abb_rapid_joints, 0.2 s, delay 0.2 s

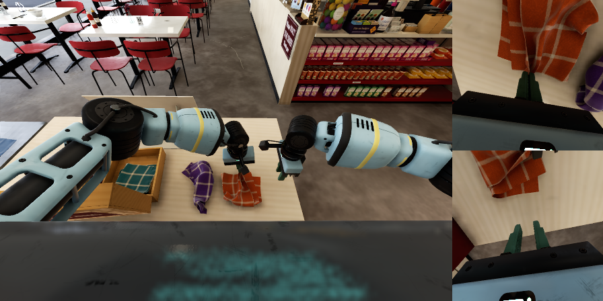R joints 82 44 -89 109 73 -82 -23, 412 -197 105, 0 0 -100, 100 -2 0, 25. L joints 94 -1 -117 69 -86 53 69, 467 -63 46, 3 -16 -99, 2 99 -16, 2. Torso joints 504. Base. Head 0 52. Camera 107 0 623, 62 0 -78, 0 -100 0
T_ROB_R: MoveAbsJ [81.7,44.3,-89.3,108.9,73.0,-82.4,-23.3], vmax, fine, tool0;
T_ROB_R: g_MoveTo 24.5;
T_ROB_L: MoveAbsJ [93.6,-0.8,-116.7,69.3,-85.9,53.1,69.4], vmax, fine, tool0;
T_ROB_L: g_MoveTo 1.7;
Set_torso [504.3];
Set_base [0.0,0.0,0.0];
Set_head [-0.1,51.5];

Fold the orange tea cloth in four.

T_ROB_R: MoveAbsJ [81.1,38.5,-89.4,102.5,72.9,-82.1,-23.9], vmax, fine, tool0;
T_ROB_L: MoveAbsJ [95.8,8.5,-115.8,80.0,-84.7,47.2,68.9], vmax, fine, tool0;
T_ROB_L: g_MoveTo 2.6;
Set_base [0.0,0.2,0.0];
Set_head [-0.3,51.5];
